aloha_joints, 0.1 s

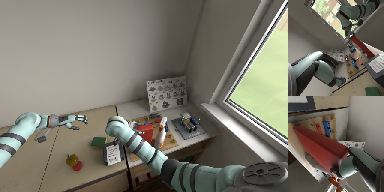R joints 30 -4 -25 89 31 -164 77, 428 -169 945, -39 -69 -61, 92 -25 -30, 0, tips 11 31 103, 16 43 104, 2 42 102. L joints 53 38 -41 56 141 -76 -59, 569 143 980, 7 -42 -91, -14 89 -42, 39, tips 13 -13 104, 18 -65 105, 3 -65 105. Torso joints 343. Base. Head -22 36. Camera 95 -32 1486, 73 -30 -62, -37 -93 2
[0.917, 0.660, -0.711, 0.972, 2.455, -1.319, -1.036, 0.49, 0.013, -0.013, 0.104, 0.018, -0.065, 0.105, 0.003, -0.065, 0.105, 0.520, -0.063, -0.439, 1.553, 0.541, -2.858, 1.344, 0.00, 0.011, 0.031, 0.103, 0.016, 0.043, 0.104, 0.002, 0.042, 0.102, 0.343, 0.000, 0.000, 0.000, -0.383, 0.627]

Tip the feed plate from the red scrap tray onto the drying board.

[0.917, 0.660, -0.711, 0.971, 2.455, -1.319, -1.037, 0.48, 0.012, -0.014, 0.104, 0.018, -0.065, 0.106, 0.003, -0.066, 0.106, 0.542, -0.072, -0.418, 1.516, 0.548, -2.859, 1.333, 0.00, 0.013, 0.060, 0.087, 0.016, 0.029, 0.098, 0.005, 0.032, 0.096, 0.343, 0.000, 0.000, 0.000, -0.381, 0.628]
